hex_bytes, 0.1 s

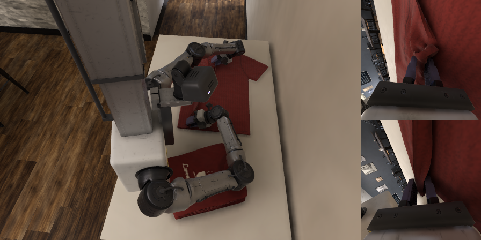R 25 1072 740, -82 56 11, 56 83 -7, 21. L 191 1075 1212, -74 67 10, 66 74 -9, 21. Base. Camera 1905, -2 82 58, 100 3 0

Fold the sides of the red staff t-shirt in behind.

7FE7FC7ED800800800B288017F97F8800800800B2E800800800
